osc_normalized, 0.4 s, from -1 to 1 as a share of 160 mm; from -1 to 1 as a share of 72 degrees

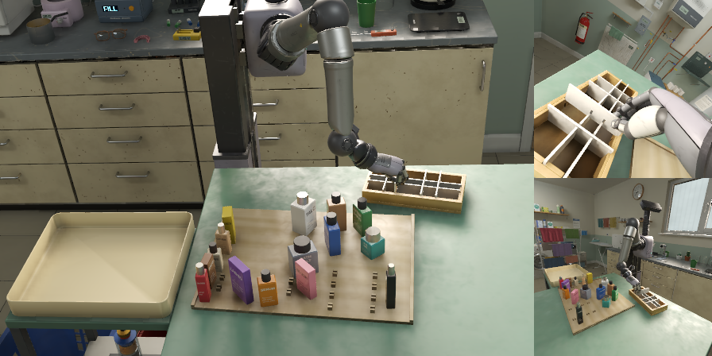R 366 -411 67, 20 30 -93, 97 -21 14, 0, tips 13 35 104, 19 45 105, 5 44 105, -9 37 46. Base. Camera 268 -1876 1102, -13 81 -57, 99 10 -8

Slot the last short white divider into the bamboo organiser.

[-0.002, 0.000, -0.093, -0.004, -0.008, 0.000, 1.00, 0.000, 0.000, 0.000, 0.000, 0.000, 0.000, 0.000, 0.000, 0.000, 0.000, 0.000, 0.000, 0.000, 0.000, 0.000]
